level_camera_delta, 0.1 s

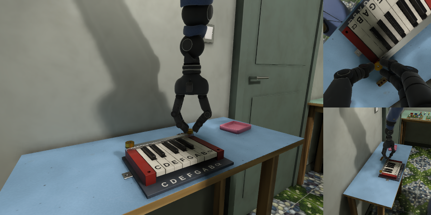R 98 178 551, 0 100 0, -95 0 31, 12, tips 0 -18 176, 15 15 177, -15 18 178. Base. Camera 1047, 0 20 98, 100 1 0

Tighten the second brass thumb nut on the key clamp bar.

R500501501500501500489t500503499i500501500m500495498 B500500500
